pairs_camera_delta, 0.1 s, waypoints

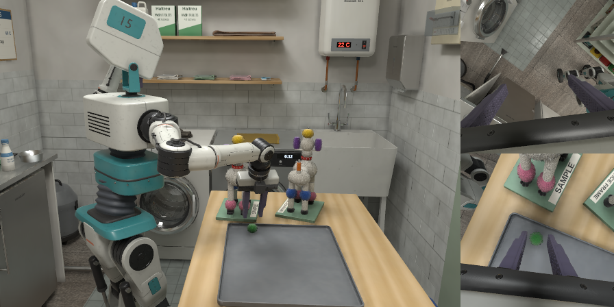R 76 202 1375, -7 82 57, 98 -4 19, 43. L -485 -345 2020, -1 97 26, 68 19 -71, 128. Base. Camera 621, 1 -97 -25

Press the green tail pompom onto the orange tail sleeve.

R: position x=+0 y=+29 z=+8 rotation rx=-0.3 ry=+1.2 rz=-0.1 | L: position x=+0 y=-1 z=+0 | base forward=+0 left=+0 turn_left=+0.0
